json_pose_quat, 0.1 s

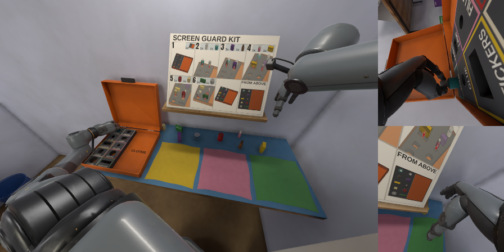R 629 5 377, 0 0 -100, 100 0 0, 96, tips 17 -13 122, 29 106 124, 6 107 125, -18 107 121. L 347 793 76, 65 60 -47, -75 62 -24, 4, tips 17 -31 124, 25 -59 125, 6 -45 63, -14 -43 57. Base. Head 35 42. Camera 119 48 629, 61 43 -67, 57 -82 0
{"right": {"position": [0.629, 0.005, 0.377], "rotation": [0.000, 0.707, 0.707, 0.000], "gripper": 0.096, "thumb": [0.017, -0.013, 0.122], "index": [0.029, 0.106, 0.124], "middle": [0.006, 0.107, 0.125], "ring": [-0.018, 0.107, 0.121]}, "left": {"position": [0.347, 0.793, 0.076], "rotation": [0.500, -0.417, 0.749, 0.120], "gripper": 0.004, "thumb": [0.017, -0.031, 0.124], "index": [0.025, -0.059, 0.125], "middle": [0.006, -0.045, 0.063], "ring": [-0.014, -0.043, 0.057]}, "base": [0.000, 0.000, 0.000], "head": [0.610, 0.733]}

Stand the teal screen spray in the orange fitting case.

{"left": {"position": [0.347, 0.793, 0.075], "rotation": [0.500, -0.417, 0.749, 0.121], "gripper": 0.000, "thumb": [0.018, -0.037, 0.122], "index": [0.024, -0.053, 0.123], "ring": [-0.013, -0.043, 0.057]}}
